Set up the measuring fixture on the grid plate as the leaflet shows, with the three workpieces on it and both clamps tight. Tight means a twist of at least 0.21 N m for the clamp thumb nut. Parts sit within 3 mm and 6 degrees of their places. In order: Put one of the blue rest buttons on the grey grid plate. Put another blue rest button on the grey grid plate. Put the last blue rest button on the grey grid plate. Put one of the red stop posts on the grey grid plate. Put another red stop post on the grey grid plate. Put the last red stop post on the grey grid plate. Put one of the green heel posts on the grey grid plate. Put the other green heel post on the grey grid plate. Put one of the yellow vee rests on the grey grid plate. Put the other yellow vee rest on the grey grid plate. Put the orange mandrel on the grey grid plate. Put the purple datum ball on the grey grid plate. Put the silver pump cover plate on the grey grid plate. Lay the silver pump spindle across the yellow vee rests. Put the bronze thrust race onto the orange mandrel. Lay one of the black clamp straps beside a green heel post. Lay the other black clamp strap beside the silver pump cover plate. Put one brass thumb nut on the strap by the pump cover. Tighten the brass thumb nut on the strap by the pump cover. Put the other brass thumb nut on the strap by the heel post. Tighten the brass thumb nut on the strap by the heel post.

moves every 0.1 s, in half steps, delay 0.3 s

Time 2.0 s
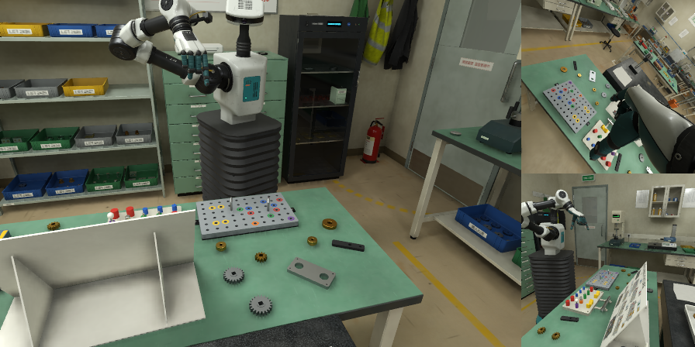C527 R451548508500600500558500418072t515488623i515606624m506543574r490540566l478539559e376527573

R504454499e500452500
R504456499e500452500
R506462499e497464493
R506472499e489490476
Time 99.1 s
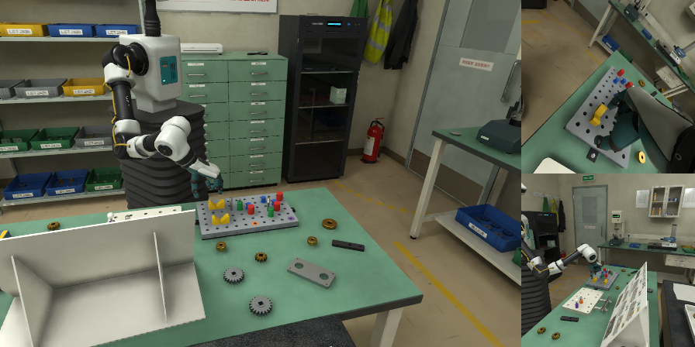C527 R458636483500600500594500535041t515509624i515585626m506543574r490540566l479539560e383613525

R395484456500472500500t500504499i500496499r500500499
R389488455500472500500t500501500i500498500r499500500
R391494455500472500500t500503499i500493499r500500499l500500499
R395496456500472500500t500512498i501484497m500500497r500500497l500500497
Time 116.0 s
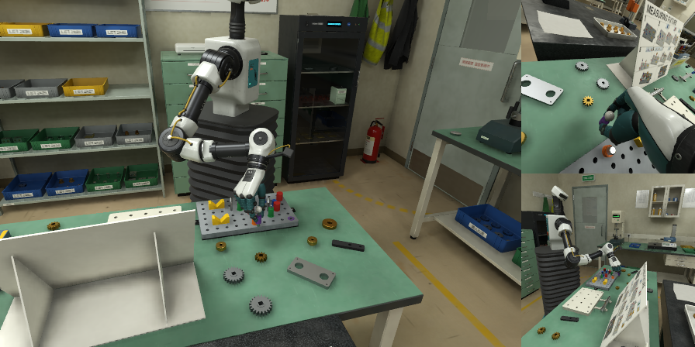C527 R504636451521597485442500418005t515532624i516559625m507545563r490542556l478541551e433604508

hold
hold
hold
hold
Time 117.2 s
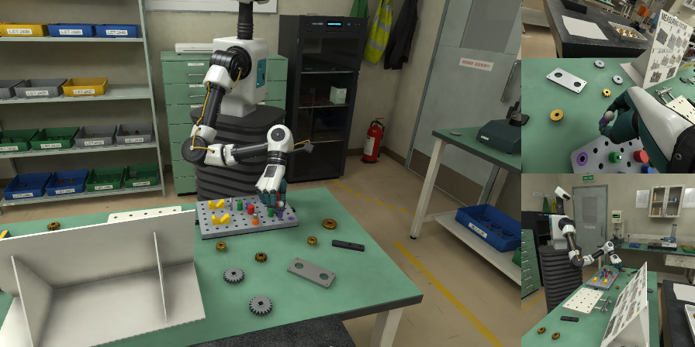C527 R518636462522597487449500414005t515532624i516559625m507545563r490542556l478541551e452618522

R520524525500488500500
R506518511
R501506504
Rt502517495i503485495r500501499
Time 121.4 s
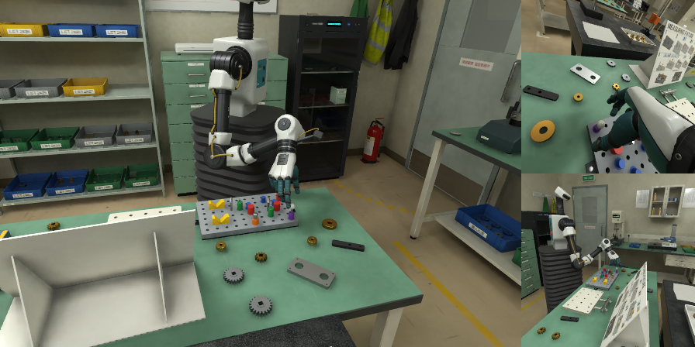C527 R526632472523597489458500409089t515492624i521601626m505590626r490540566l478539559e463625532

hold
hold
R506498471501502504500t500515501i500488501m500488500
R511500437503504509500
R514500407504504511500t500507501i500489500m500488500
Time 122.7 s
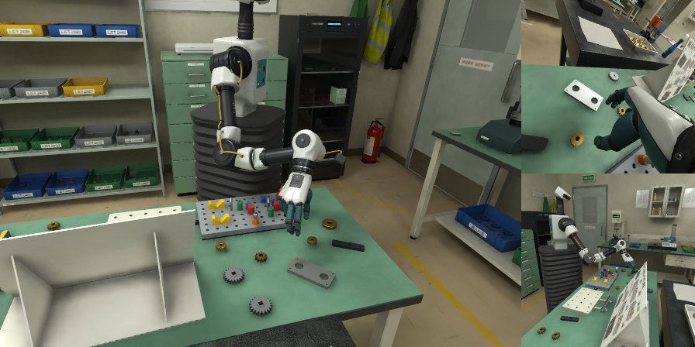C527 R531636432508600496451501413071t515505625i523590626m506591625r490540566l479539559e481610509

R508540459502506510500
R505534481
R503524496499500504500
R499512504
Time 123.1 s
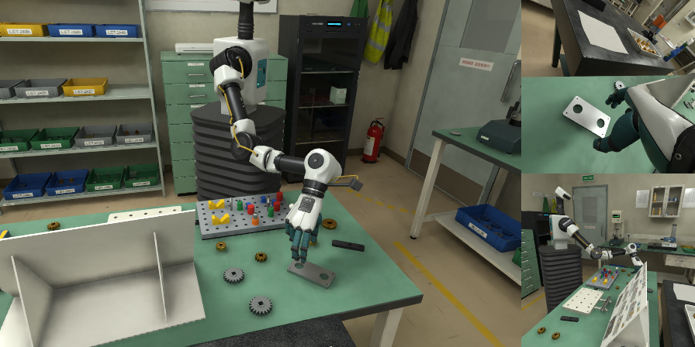C527 R532642419503600500448501415073t515503625i523590625m506591625r490540566l479539560e496601505

R499504504
R499500504
hold
hold
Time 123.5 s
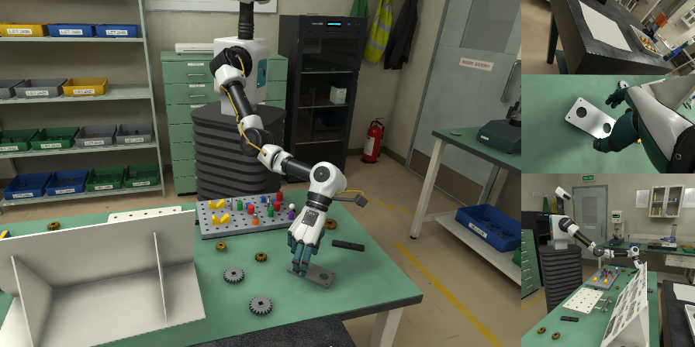C527 R533647417500600500447500415073t515503625i523590625m506591625r490540566l479539560e499600505

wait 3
R497496504
R497494504
hold
R497494504
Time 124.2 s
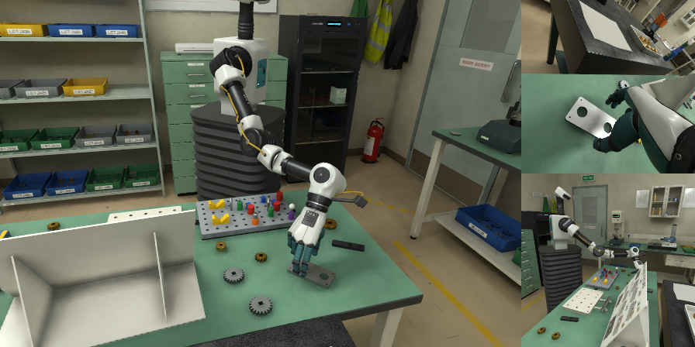C527 R533648417500600500447500415073t515503625i523590625m506591625r490540566l479539560e499600505

R497496504
hold
R497502504t500504500i500495500m500495500
R495520503
R495536503i500495500m500495500
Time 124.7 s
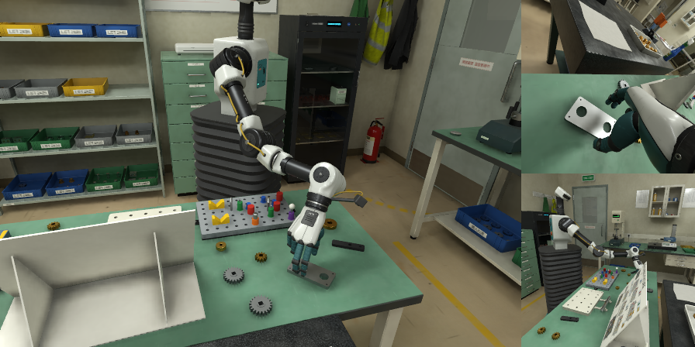C527 R533648417500600500447500415073t515503625i523590625m506591625r490540566l479539560e498600505

R495530503t500504500i500495500m500495500
R499516504i500495500m500495500
Rt500504500i500495500m500495500
Rt500504500i500495500m500495500
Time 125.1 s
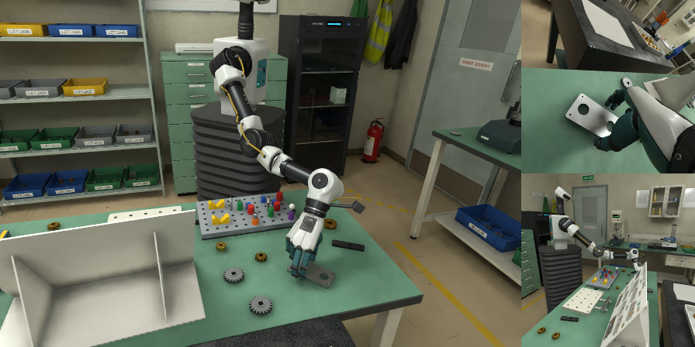C527 R532654417500600500447500415062t515507625i523584625m506584625r490540566l479539560e499600506

Ri501500500m500495500
Rt500499500i500501500m500495500
Rt501507500i500497500m500498500r500500499
Rt501517498i499491499m500494498r500500497l500500498
Rt502526496i499487498m500489497l501500497
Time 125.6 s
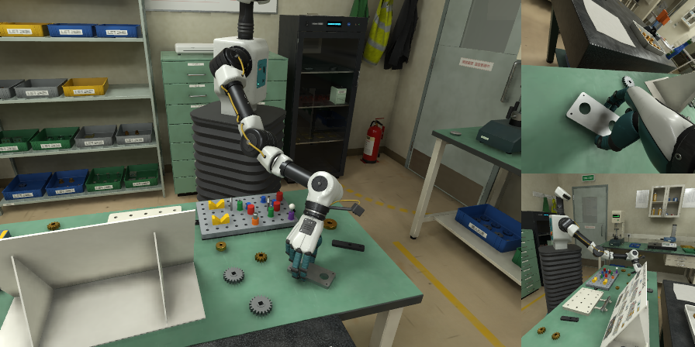C527 R532654417500600500447500415056t515508625i524580625m506579625r490540566l479539560e499600506

Rt502525496r500500497
Rt502526496i499486498m500487497r500500497l501501497
Rr500500497
R497498504r500500497l500500498
R500478510500490500500r500500497l500500498
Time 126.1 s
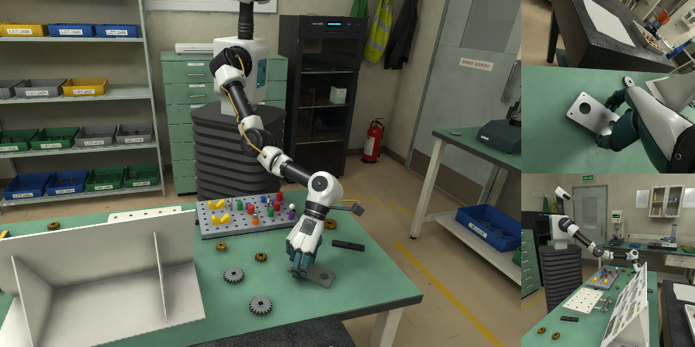C527 R532654417500600500447500415053t515511624i524579625m506579625r490540563l479539557e499600506

R505450519500476500500
R512426540500466500500r500501498l500501498
R520420566500464500500
R529428587500462500500
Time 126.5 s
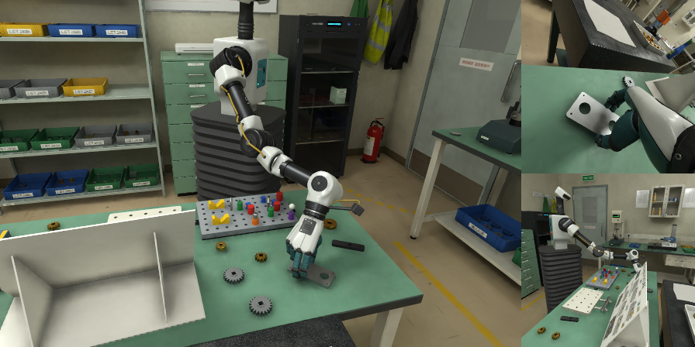C527 R532652418500600500451500413052t515511624i524578625m506578625r490540559l479540554e495603507

R534440598500462500500r500501499l500501499
R537452603502462500500
R539460607502462500500
R541466607502464500500r499501499
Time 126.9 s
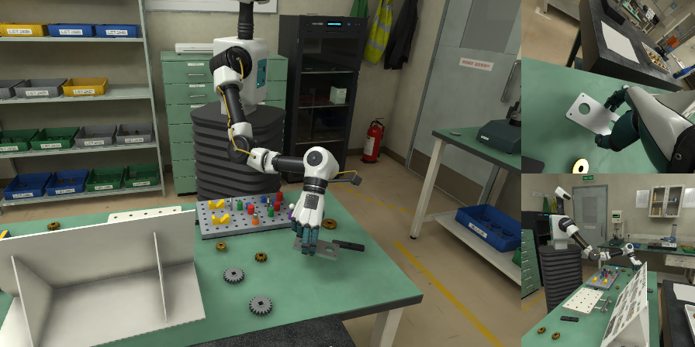C527 R538637434500600499478499402052t515511624i524578625m506578625r490541557l478541552e485611511

R540470609500464500500
R540472611500462498500
R540478611502462500500
R539478607502462500500
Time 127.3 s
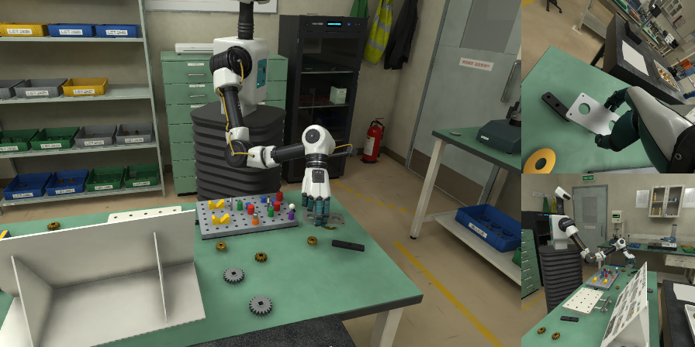C527 R545631453499600500501500400052t515511624i524578625m506578625r490542556l478542551e486618522

R537482601502462500500
R530484583500462500500
R522488566500462498500
R512490540500472498500
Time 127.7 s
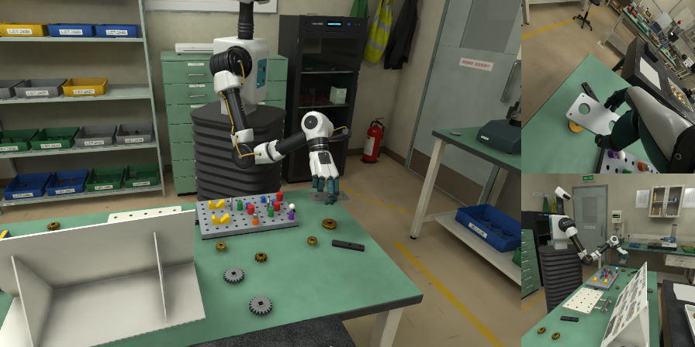C527 R553627474499600500527500404052t515511624i524578625m506578625r490542556l478542551e492623537

R505494519
R501496506
hold
hold
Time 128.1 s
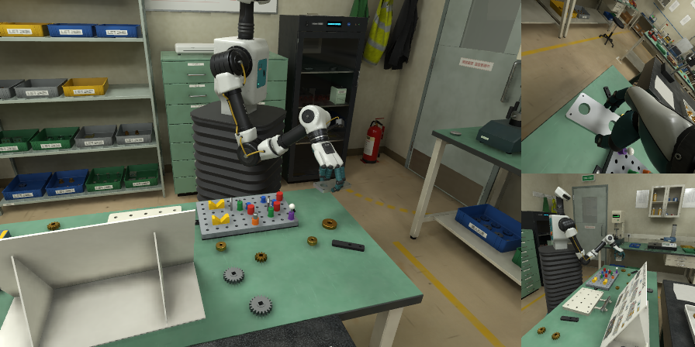C527 R557626485500600499548499412052t515511624i524578625m506578625r490542556l478542551e493624544

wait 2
B497500495
B490501482
B481503465
B473504448
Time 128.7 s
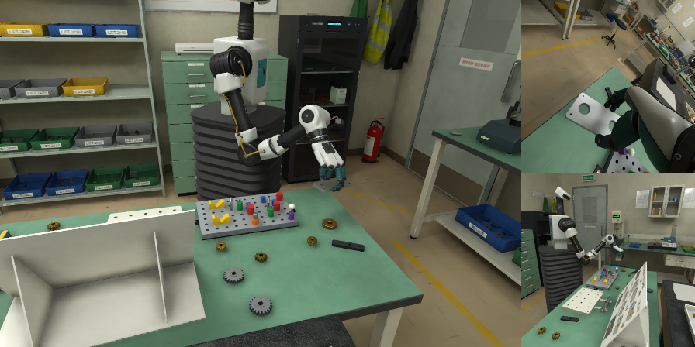C527 R557626485500600500547500412052t515511624i524578625m506578625r490542556l478542551e493624544

B467505437
B463506430
B464506432
B467506436
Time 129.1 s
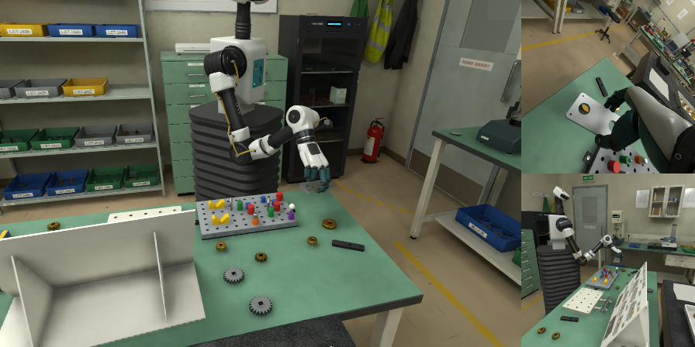C527 R537626483500600500537500407052t515511624i524578625m506578625r490542556l478542551e476625550

B473505447
B481503464
B490501482
hold
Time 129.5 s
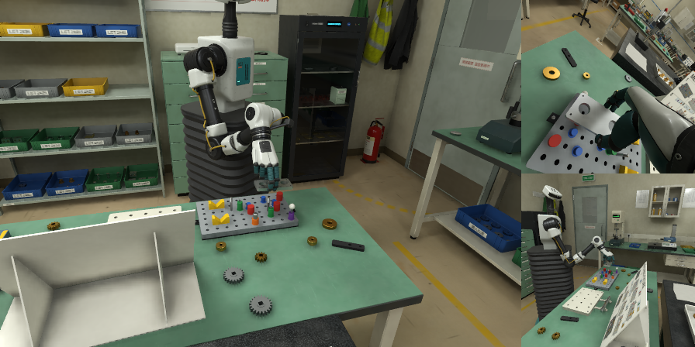C527 R500626484500600500519500402052t515511624i524578625m506578625r490542556l478542551e456624560

hold
hold
hold
hold
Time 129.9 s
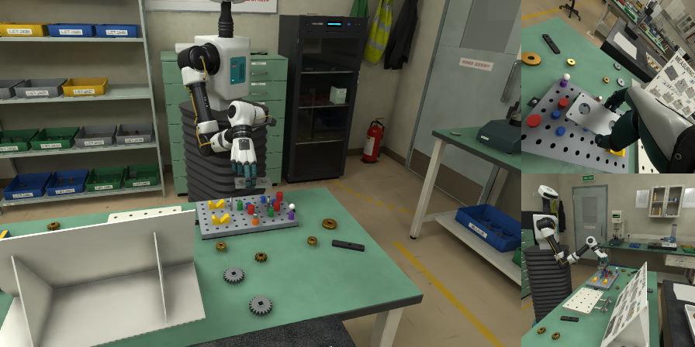C527 R492626485500600500515500401052t515511624i524578625m506578625r490542556l478542551e452624562

hold
hold
hold
hold
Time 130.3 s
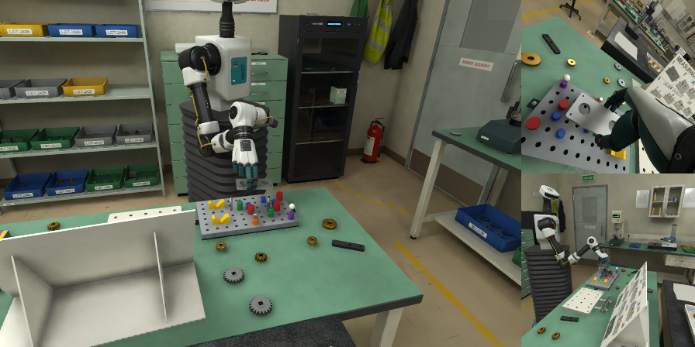C527 R492626485500600500515500401052t515511624i524578625m506578625r490542556l478542551e452624562

hold
R514504516500496500500
R528514528500490500500
R533532533500488500500
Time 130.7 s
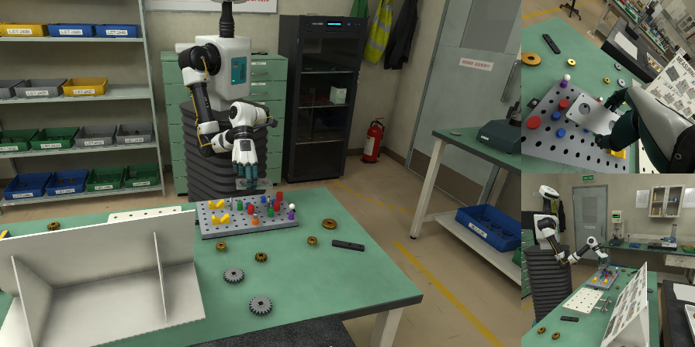C527 R492626485500600500515500401052t515511624i524578625m506578625r490542556l478542551e452624562

R528542527500488500500
R515544518500488500500
R507538509500490500500
R501526504498494500500
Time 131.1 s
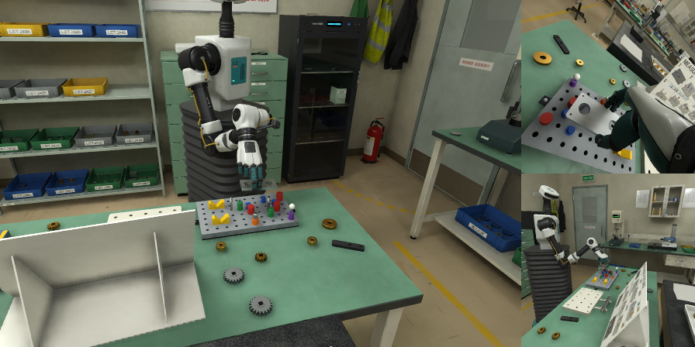C527 R498632490500600500522500402052t515511624i524578625m506578625r490542556l478542551e456626570

R500516502
R500508502500498498500
R500504502
R500500502500500500500
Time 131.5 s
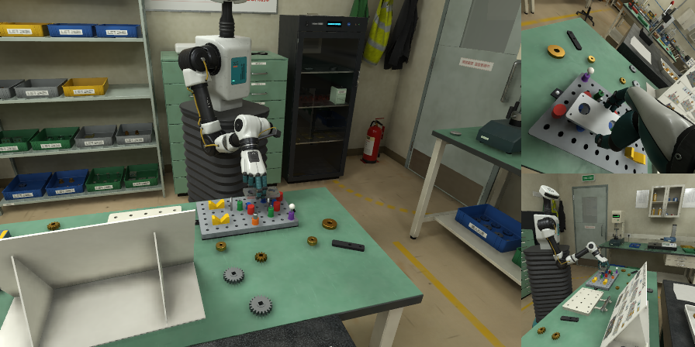C527 R499639491500600500527500404052t515511624i524578625m506578625r490542556l478542551e453627573

hold
hold
R502494502
hold
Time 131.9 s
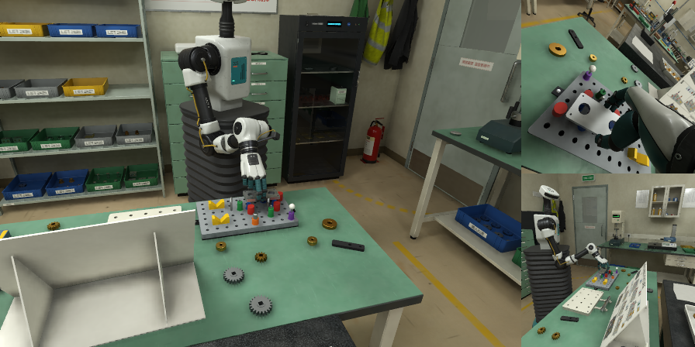C527 R499640491500600500527500404052t515511624i524578625m506578625r490542556l478542551e452627573

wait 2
R499500504501500496500
R499502504501500492500
R498504502501500492500
R500504500
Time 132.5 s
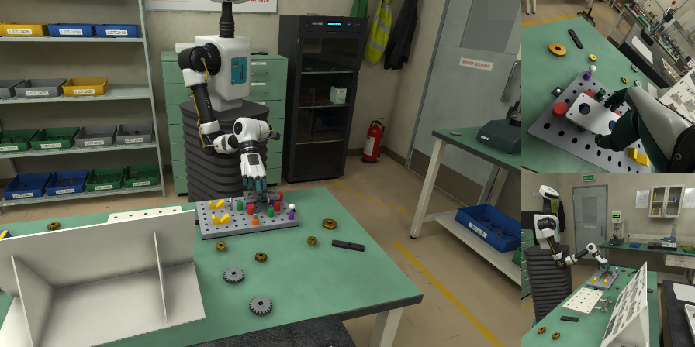C527 R499640491501600500527500404052t515511624i524578625m506578625r490542556l478542551e452627573

R502506500
R504506503
R504506503
R502504500
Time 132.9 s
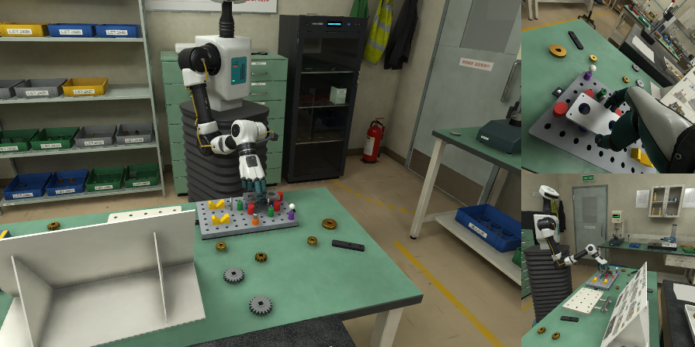C527 R499642490504600501527500404052t515511624i524578625m506578625r490542556l478542551e449628573

R502502500
hold
hold
Rt502520498i499490499m499491499r500501500
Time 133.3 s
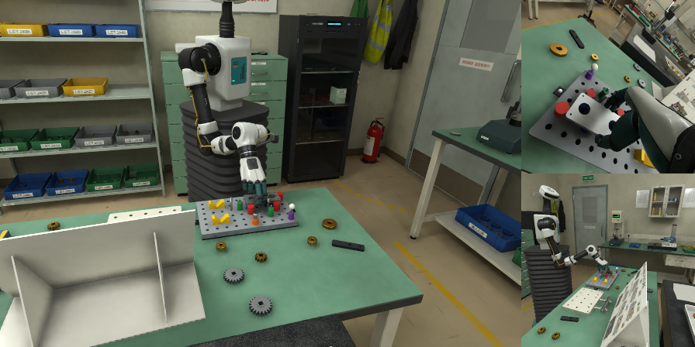C527 R499644490504600501527500404052t515511624i524578625m506578625r490542556l478542551e449628573

R500494502t500507500i500497500m500497500
R500492502t500499500i500501500m500501500r500499500
R498488500t500497500i500503500m500503500r500499500
R489468492t500496500i500505500m500505500
R473448480t500494500i500508500m500508500r500500503l500499501
R447446460500500502500t500498500r500499504l501498505
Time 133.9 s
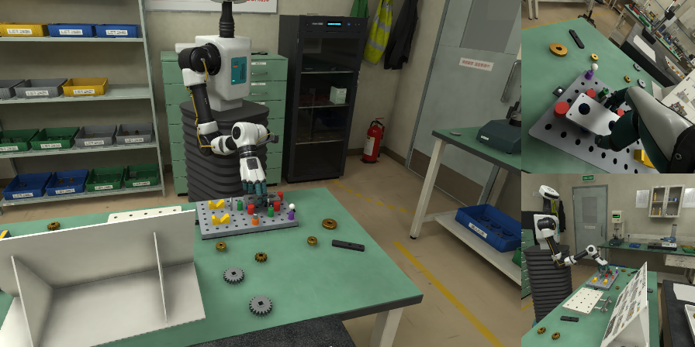C527 R499643490504600501527500404057t515508625i524580626m506580625r490542556l478542551e449628573

R433458447r500499507l500499504
R449476462m500501500l500499502
R480490487r500500504l500500502
Rt500501500
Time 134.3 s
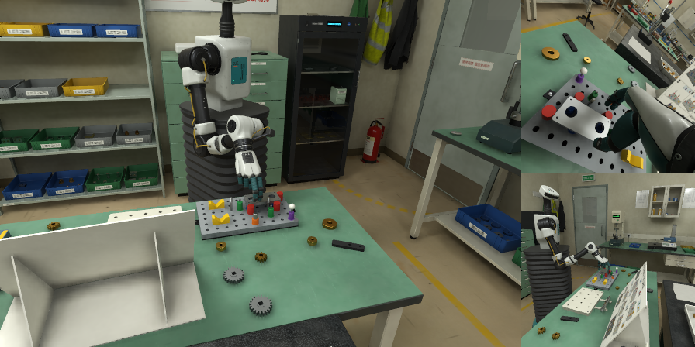C527 R492635484503600501527500404068t515504625i524588626m506588625r490541560l478540554e439626560

Rr500500502
Rl500500502
hold
hold
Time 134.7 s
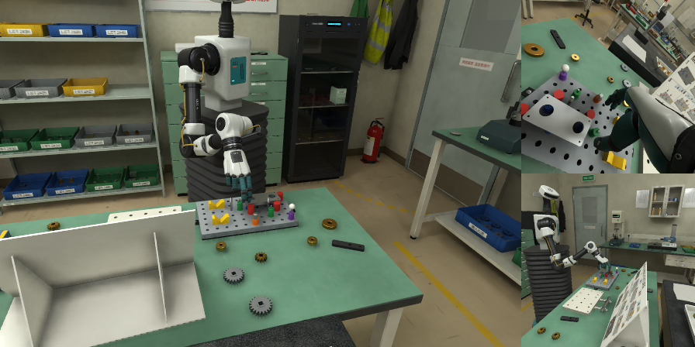C527 R487633481503600501527500404068t515505625i524588626m506588625r490540565l478540557e436625558

R498498500l501500501
R498498500
R500498500l501499501
hold
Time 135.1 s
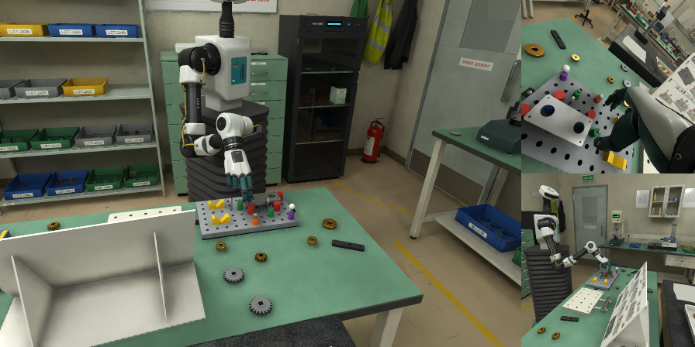C527 R487633481503600501527500404067t515506625i524588626m506588625r490540566l478540559e435625558

hold
hold
R465494475t500510500i500490500m500489500
R431490447500502502500t500511500i500489500m500488500
R408492428t500511500i500489500m500488500
